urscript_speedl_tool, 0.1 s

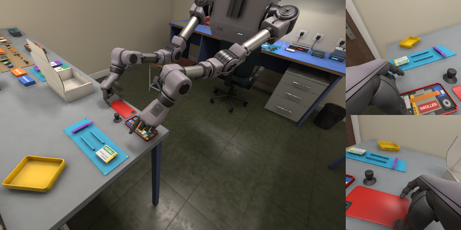R -254 506 647, 24 94 -24, -78 4 -62, 31, tips 12 16 124, 23 79 126, 5 45 63, -12 42 56, -28 39 51. L -82 467 453, -29 93 22, 56 -3 83, 72, tips 15 12 123, 26 -105 124, 5 -44 74, -11 -40 66, -27 -38 59. Base. Camera 521, 5 67 74, 100 -8 0

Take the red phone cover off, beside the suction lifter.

speedl(in_tool([0.000, 0.000, 0.000, 0.00, 0.00, 0.00]), a=5) # right
rq_move(211) # right
set_thumb([-0.010, -0.160, 0.070]) # right
set_index([0.010, 0.150, 0.080]) # right
set_middle([0.000, -0.005, 0.043]) # right
set_ring([0.000, -0.020, 0.040]) # right
set_little([0.000, -0.010, 0.030]) # right
speedl(in_tool([-0.004, 0.000, 0.009, 0.00, 0.00, 0.00]), a=5) # left
rq_move(91) # left
set_thumb([0.000, -0.040, 0.000]) # left
set_index([0.000, 0.031, 0.001]) # left
set_middle([0.000, 0.000, 0.000]) # left
set_ring([0.000, 0.000, 0.000]) # left
set_little([0.000, 0.000, 0.000]) # left
set_base([0.000, 0.000, 0.00])
